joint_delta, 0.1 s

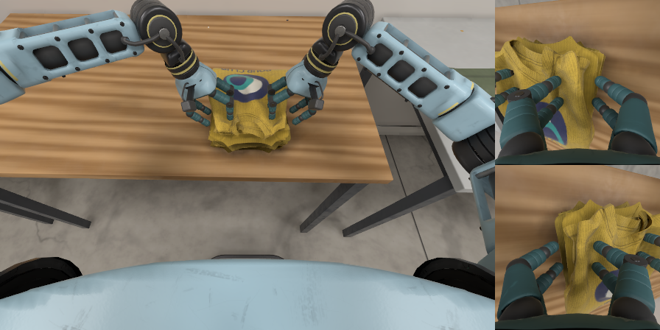R joints 66 38 -62 99 -95 89 143, 485 -89 81, -1 34 -94, -3 94 34, 48, tips 18 -34 130, 19 30 131, -19 30 131, -19 -31 130. L joints 92 41 -95 99 -78 70 147, 480 73 82, 0 -34 -94, -1 94 -34, 46, tips 19 32 131, 19 -30 131, -19 -30 131, -19 31 130. Torso joints 613. Base. Head 0 62. Camera 118 -1 494, 47 0 -88, 0 -100 0

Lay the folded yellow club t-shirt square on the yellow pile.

R522486482499480530519494t500506501i500499500m500498501r500502501 L518479488493486533521494t500495500i500508499m500508499r500493499 B500500500
